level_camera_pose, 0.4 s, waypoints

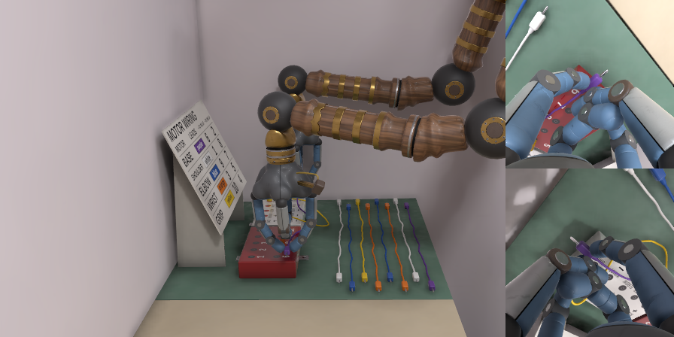R 99 515 1816, 2 100 1, -12 1 -99, 0, tips 0 17 152, 14 0 179, 0 -24 112, -13 0 179. L 41 515 1337, 1 100 -1, -13 -1 -99, 0, tips 0 -17 150, 14 0 178, 0 24 112, -14 0 179. Base. Camera 600, -2 25 97, 100 6 0
R525629704502600501488501401000t500500500i500500500m500500500r500500500 L510629584501600499487499401000t500500500i500500500m500500500r500500500 B500500500

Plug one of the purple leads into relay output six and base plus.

R525633703500600501488501401000t500503497i492500496m500498501r508499497 L510633586500600500487500401000t500497497i493500497m500502501r507500497
